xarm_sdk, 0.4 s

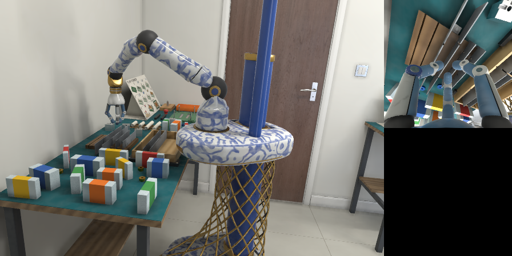R 381 -425 923, -1 0 -100, -82 57 1, 21, tips 0 -19 146, 16 9 147, -16 9 147. Base. Camera 709 1070 1342, -44 -85 -28, -89 45 5
arm.set_servo_cartesian([380.5, -424.8, 922.7, 179.5, -0.1, -124.9])
arm.set_gripper_position(126)
arm.move_thumb(0.0, -18.7, 146.2)
arm.move_index(16.1, 9.4, 146.6)
arm.move_middle(-15.9, 8.8, 146.8)
base.move(0.0, 0.0, 0.0)

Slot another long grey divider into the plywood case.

arm.set_servo_cartesian([435.7, -472.8, 914.4, 180.0, -0.2, -125.0])
arm.set_gripper_position(128)
arm.move_thumb(0.0, -19.2, 146.1)
arm.move_index(16.1, 9.3, 146.5)
arm.move_middle(-16.2, 8.9, 146.9)
